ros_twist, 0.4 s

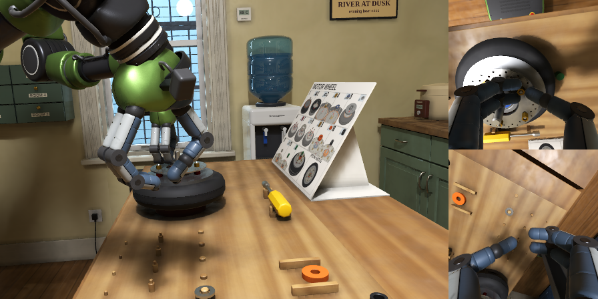R 445 -382 169, 0 0 -100, -85 -52 0, 16, tips 0 -17 130, 12 16 131, -12 16 131. L 421 26 108, 0 0 -100, 21 98 0, 5, tips 0 11 129, 12 -11 131, -12 -10 131. Base. Camera 486 -800 284, 7 98 -18, 100 -8 -4

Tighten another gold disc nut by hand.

right_twist: {linear: {x: 0.000, y: 0.000, z: 0.000}, angular: {x: 0.00, y: 0.00, z: 0.00}}
right_gripper: {position: 0.016}
right_thumb: {thumb_x: 0.000, thumb_y: 0.000, thumb_z: 0.000}
right_index: {index_x: 0.000, index_y: 0.000, index_z: 0.000}
right_middle: {middle_x: 0.000, middle_y: 0.000, middle_z: 0.000}
left_twist: {linear: {x: 0.001, y: -0.001, z: -0.005}, angular: {x: 0.00, y: 0.00, z: -0.04}}
left_gripper: {position: 0.000}
left_thumb: {thumb_x: 0.000, thumb_y: -0.004, thumb_z: -0.004}
left_index: {index_x: 0.000, index_y: 0.003, index_z: -0.003}
left_middle: {middle_x: 0.000, middle_y: 0.003, middle_z: -0.004}
cmd_vel: {linear: {x: 0.000, y: 0.000}, angular: {z: 0.000}}
